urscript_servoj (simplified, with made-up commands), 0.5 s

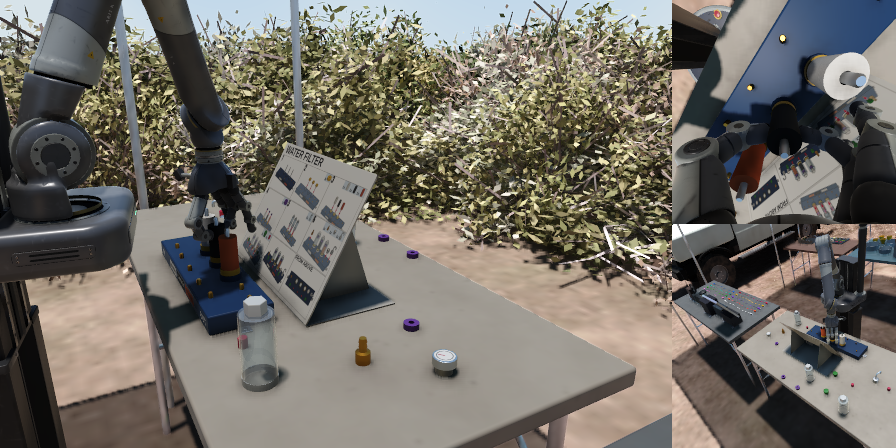R joints -15 18 27 139 -25 30 4, 325 227 115, 0 1 -100, 70 71 1, 31, tips 0 -28 157, 30 95 177, 0 26 160, -30 94 176. Torso joints 854. Base. Camera 256 -973 518, 27 91 -31, 96 -29 -2
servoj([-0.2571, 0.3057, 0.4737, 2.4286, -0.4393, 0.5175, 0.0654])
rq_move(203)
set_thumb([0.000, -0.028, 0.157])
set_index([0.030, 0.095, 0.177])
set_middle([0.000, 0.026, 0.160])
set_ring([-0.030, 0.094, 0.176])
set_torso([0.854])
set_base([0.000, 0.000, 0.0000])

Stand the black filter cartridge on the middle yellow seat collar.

servoj([-0.2560, 0.3094, 0.4707, 2.4280, -0.4414, 0.5141, 0.0649])
rq_move(189)
set_thumb([0.000, -0.033, 0.157])
set_middle([0.000, 0.031, 0.160])
set_base([0.000, 0.000, -0.0004])
